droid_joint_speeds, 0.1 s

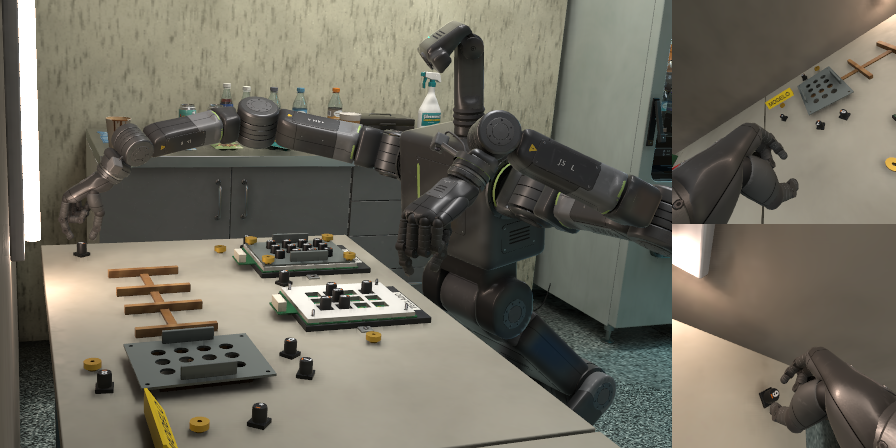R joints 111 40 -119 50 -95 53 -134, 704 -451 48, 0 0 -100, 87 -50 0, 18, tips 15 24 124, 15 70 125, 7 43 74, -10 40 66, -21 39 59. L joints 126 80 -92 115 85 -81 35, 452 370 187, 0 0 -100, -100 0 0, 18, tips 15 -24 124, 15 -71 125, 6 -43 74, -10 -40 66, -21 -39 60. Torso joints 207. Base. Camera 1280 1332 568, -55 -80 -25, -83 55 6

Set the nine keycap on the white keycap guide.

[-0.03, 0.00, -0.01, 0.01, -0.01, -0.03, 0.03, 0.83, 0.002, 0.022, 0.000, 0.000, 0.000, 0.000, 0.000, 0.000, 0.000, 0.000, 0.000, 0.000, 0.000, 0.000, 0.000, 0.00, 0.00, 0.00, 0.00, 0.00, 0.00, 0.00, 0.81, 0.000, 0.000, 0.000, 0.000, 0.000, 0.000, 0.000, 0.000, 0.000, 0.000, 0.000, 0.000, 0.000, 0.000, 0.000, 0.000, 0.000, 0.000, 0.00]
